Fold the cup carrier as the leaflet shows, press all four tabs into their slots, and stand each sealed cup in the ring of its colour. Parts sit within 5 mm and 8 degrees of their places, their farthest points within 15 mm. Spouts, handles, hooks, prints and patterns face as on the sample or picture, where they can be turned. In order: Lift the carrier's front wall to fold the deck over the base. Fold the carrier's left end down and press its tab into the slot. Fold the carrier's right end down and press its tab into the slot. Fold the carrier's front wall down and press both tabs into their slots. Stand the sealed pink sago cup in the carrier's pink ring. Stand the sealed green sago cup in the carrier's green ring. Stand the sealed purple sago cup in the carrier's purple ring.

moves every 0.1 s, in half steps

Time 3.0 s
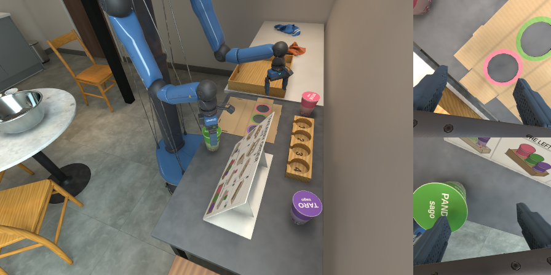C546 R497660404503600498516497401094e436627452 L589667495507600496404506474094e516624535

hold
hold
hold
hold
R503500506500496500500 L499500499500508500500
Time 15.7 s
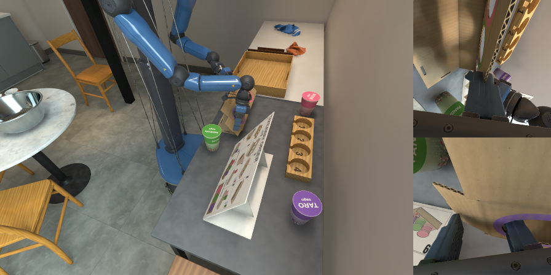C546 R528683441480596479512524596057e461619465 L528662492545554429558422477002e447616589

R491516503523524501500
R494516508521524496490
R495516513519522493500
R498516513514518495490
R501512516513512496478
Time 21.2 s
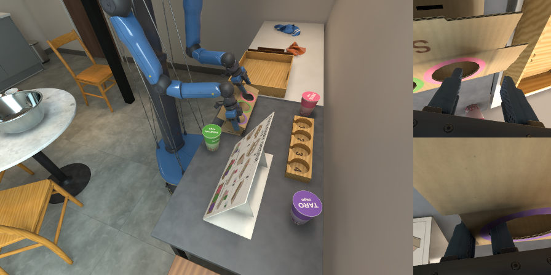C546 R532689446526596487534503594024e438629466 L552671513550585515544459580055e472631566

hold
hold
L500500500
hold
L507506502503500503500
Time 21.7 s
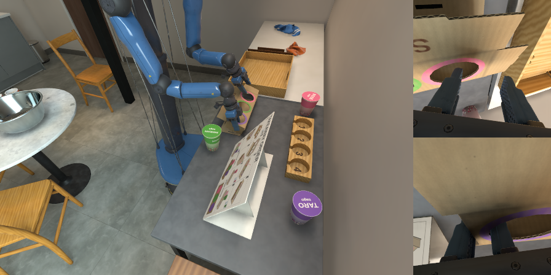C546 R532689446527596487534503594024e438629466 L552672514550585516543459580055e473631566

L518518505505500509500
L528532509507500513500
L532540514507498516500
L532542519504496513500
L529542528503496509500
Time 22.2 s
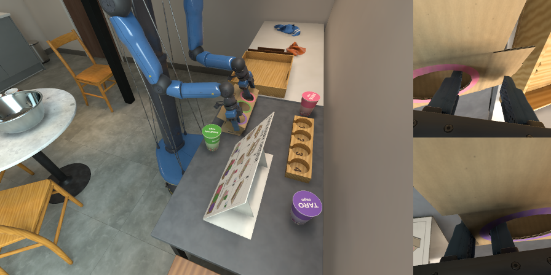C546 R532689446527596487534503594024e438629466 L560681518540589522546460579055e477632558

L522538526498496507500
L511528517491496508500
L503520509483494508500
L498518504476490509500
R497502497500500500500 L496518498473490512490
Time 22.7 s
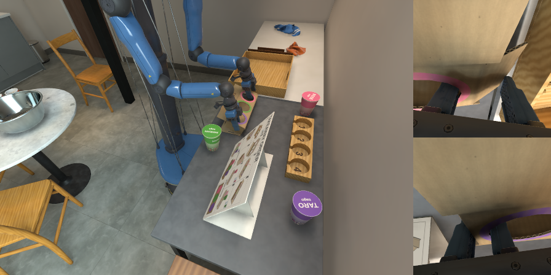C546 R532689446527595487534503594024e437629467 L562687520531595510544476587056e477632557

L496518493473490512500
L495518489476492509490
L493516484481492507500
L492510483486494505500
L493506484490498504490
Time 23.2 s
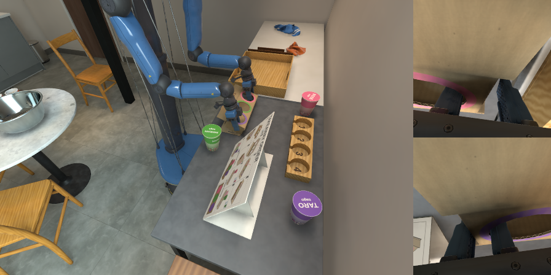C546 R532689446527596487534503594024e437629467 L560691517524597494539496592040e475632557

L495502489493498504480
L497500494
L501500501500500500492
L501500501
hold
hold
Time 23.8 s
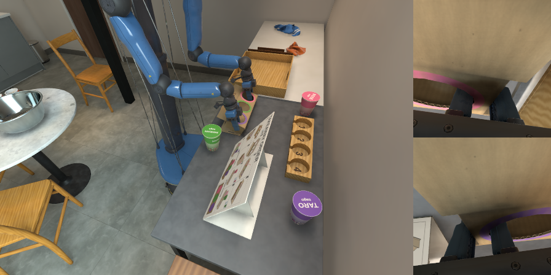C546 R532689446527595487534503594024e437629467 L560691515522597493538498592025e476632556

R496504498497500494500 L500500503497500494500
R494504500496502487500 L499502501495500489500
R493506501493504481500 L497504503492500483500
R493506501492504477500 L494504503491500479500
R493506501492504477500 L493504504491500479500
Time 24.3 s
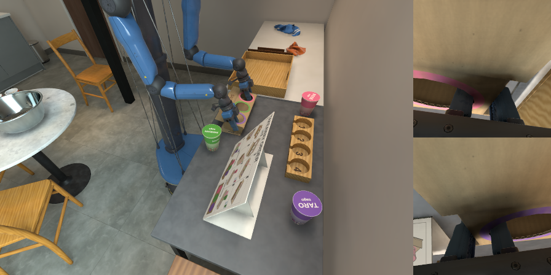C546 R531690446540590482535503594024e430631468 L559692516536592487538498593025e469631560

R493504501494504479500 L494504503491500481500
R496504501495504483500 L496504501493500484500
R497504500496502487500 L496502501495500489500
R497502500497502489500 L497502500496500493500
R499502499 L500502500497500494500
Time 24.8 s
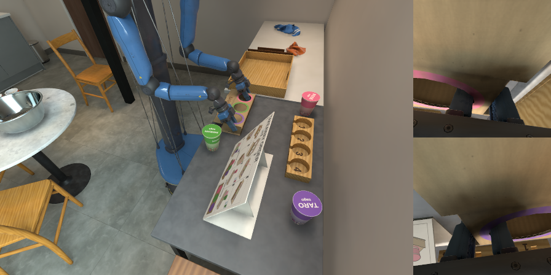C546 R530691447550583478536503593024e422632470 L558693516547587483538498593025e462629564

R500502500499502496500 L499502501
hold
hold
R500502500501504499490 L500500500500500500514
hold
hold
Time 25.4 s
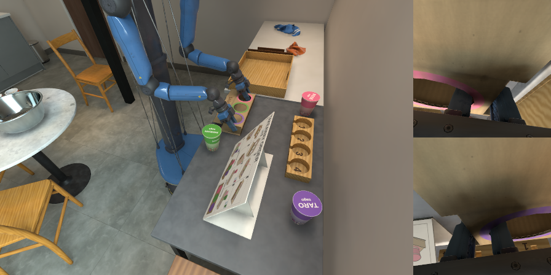C546 R530691447551583477537503593024e421632470 L558693516547586483537498593034e462629565

L500500500
R500502500500500497500
hold
L499498501500500500506
L494488503
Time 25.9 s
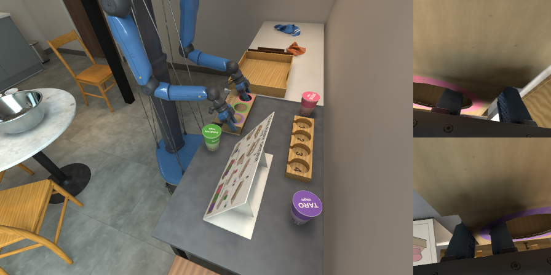C546 R530691447551583477537503593024e421632470 L558693516547586483537498593045e461629565

L487474504500500500504
L477454508
L467440512500502500506
R500502500500498500500 L467442506500508500500
R500500500 L472452496500518500509
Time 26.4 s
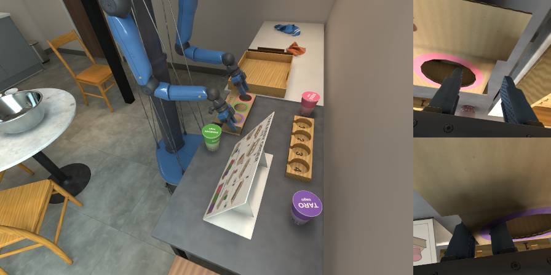C546 R530691447551583477537503593024e421632470 L551681518547586481540498592055e455626569

L474458478500544503500
R501500499501498501500 L471462461500570503508
L465468451499586501500
L462476448499592501500
L459488451500588503500
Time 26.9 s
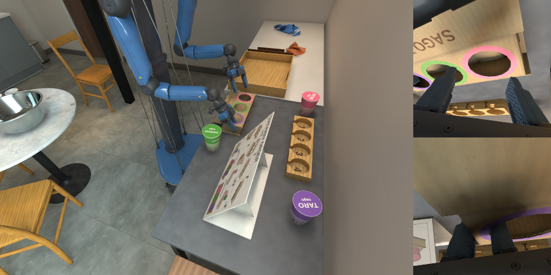C546 R530691446551583478535503593024e421632470 L542671508525587457587499549072e454627565

L455500455503582503500
L450510456507580502500
L447516459508578500503
L450520462510568502500
L457522466508554503500
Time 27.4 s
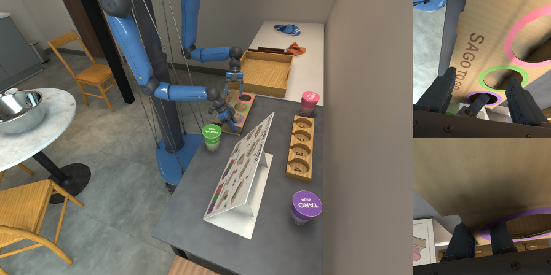C546 R530691447551583478536503593024e421632470 L528674496490590457597500477074e466630563

L470526471504532502500
L484532477503514500500
L491536481
L495538483
L502540482499500499500
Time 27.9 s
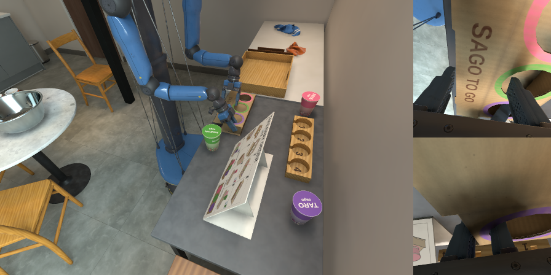C546 R530691446551583478535503594024e421632470 L523683490483591462593502462075e471631562

L509538478497500497483
R500500503 L515534475496498496500
L519528476496498496462
L516518482
R498502504501498501500
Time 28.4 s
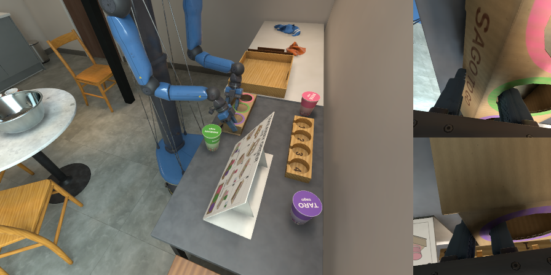C546 R530691446551583477536504593024e422632470 L526690485484591461592500462040e475632560

hold
L501502499499498496490
L501502499499498496490
L501502499499498499490
L500502500499498499490
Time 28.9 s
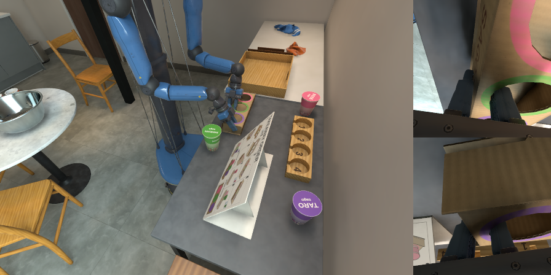C546 R530691447551583478535504594024e421632470 L527690485485591461592499462024e475632560

L500502500499498499493
hold
L499502501499500499490
hold
hold
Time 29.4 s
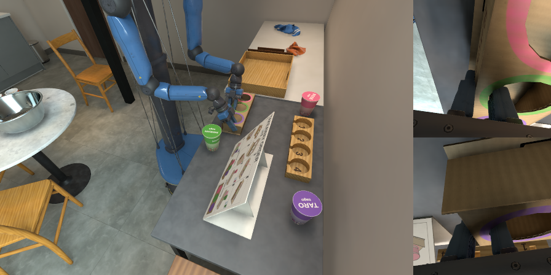C546 R530691447551583478535504594024e421632470 L527690485485591461592499462022e475632560

hold
L499502501499498499500
R501504499500500500500 L500504500
L500508500
R501506499 L500510500499496499500
L500516500
R500508500 L500520500
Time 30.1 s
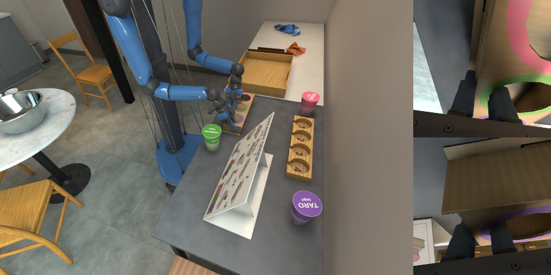C546 R530691447551583478534504594024e422632470 L527691485485591461593499462022e475632560

L500520500
L500520500499498499500
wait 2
R500504500500500500522 L500514500499498499524
R500502500 L500510500
L500504500
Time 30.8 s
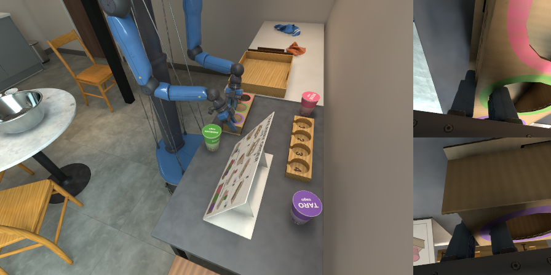C546 R530691447551583478534504594024e421632470 L527691485486591461593498463022e475632560

R497498500 L501498501
R490484504 L503482509
R480464508500500500515 L509460516499498499511
R463442513499500499500 L528442523497492500500
R452424513499500496525 L552434526494484500507
